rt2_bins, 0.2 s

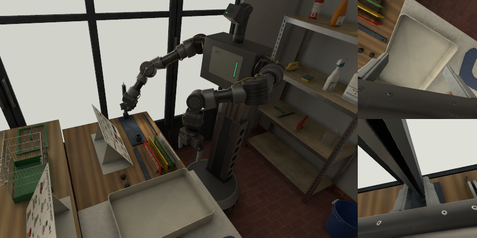R 428 -640 125, -20 -74 -64, -97 26 0, 24. L 597 209 381, 0 0 -100, 0 100 0, 110. Base. Camera 1231 735 1165, -58 -56 -59, -73 68 7

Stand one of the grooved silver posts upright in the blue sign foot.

0 128 128 128 128 128 128 128 128 128 128 128 128 128 0 128 128 128
